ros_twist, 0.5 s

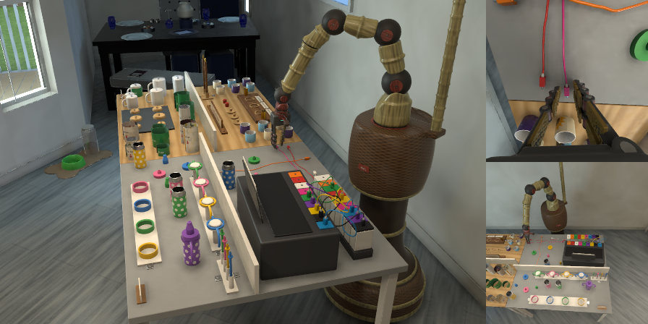R 312 -466 42, -6 -16 -98, 95 -32 0, 28. Base. Camera 1840 1162 1102, -55 -69 -47, -78 63 -1

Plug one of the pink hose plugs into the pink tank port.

twist: {linear: {x: 0.000, y: 0.001, z: -0.023}, angular: {x: 0.00, y: 0.00, z: 0.00}}
gripper: {position: 0.028}
cmd_vel: {linear: {x: 0.000, y: 0.000}, angular: {z: 0.000}}
